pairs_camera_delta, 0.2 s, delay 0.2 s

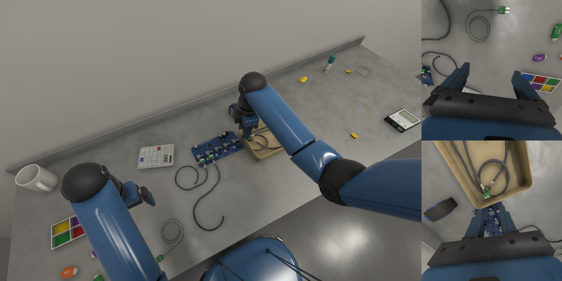R 128 -36 716, 5 53 85, 19 83 -53, 34. L -220 197 540, 5 53 85, -90 39 -20, 94. Base. Camera 1532, -5 -53 -84

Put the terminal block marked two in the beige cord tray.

R: position x=-41 y=+21 z=-8 rotation rx=+0.8 ry=+12.9 rz=+20.3 grip=-3 | L: position x=+0 y=+0 z=+0 | base forward=+0 left=+0 turn_left=+0.0
